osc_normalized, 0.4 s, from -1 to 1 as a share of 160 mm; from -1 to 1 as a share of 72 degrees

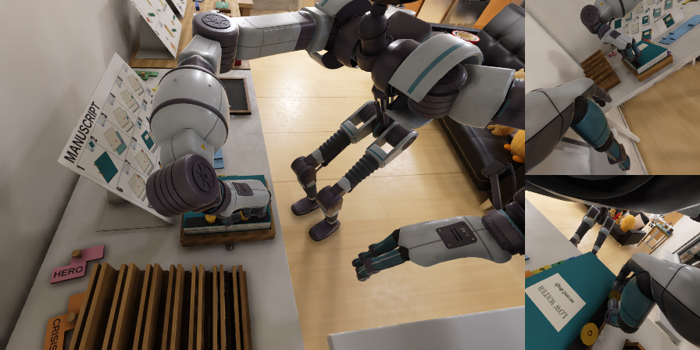R 667 218 82, -3 -2 -100, -100 8 3, 9, tips 23 37 133, 27 75 135, 9 56 78. L 475 480 157, 0 0 -100, -92 39 0, 119, tips 22 14 152, 30 -130 154, 6 -130 154. Base. Camera 820 481 614, -37 -52 -77, -86 50 8

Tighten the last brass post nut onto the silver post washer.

[0.015, 0.007, 0.001, 0.000, -0.001, -0.567, 1.00, 0.004, 0.024, -0.010, 0.007, -0.021, -0.009, 0.000, 0.000, 0.000, 0.000, 0.000, 0.000, 0.000, 0.000, 0.000, -1.00, 0.000, 0.000, 0.000, 0.000, 0.000, 0.000, 0.000, 0.000, 0.000, 0.000, 0.000, 0.000]
